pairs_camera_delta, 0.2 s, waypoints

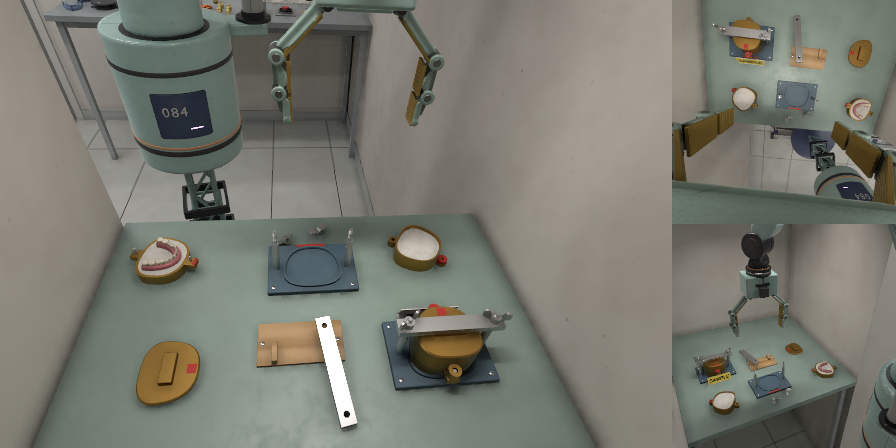R 22 -158 583, -6 72 69, -100 0 -9, 176. Base. Camera 625, 6 -72 -69

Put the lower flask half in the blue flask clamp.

position x=-1 y=+16 z=+15 grip=+1 | base forward=+0 left=+0 turn_left=+0.0
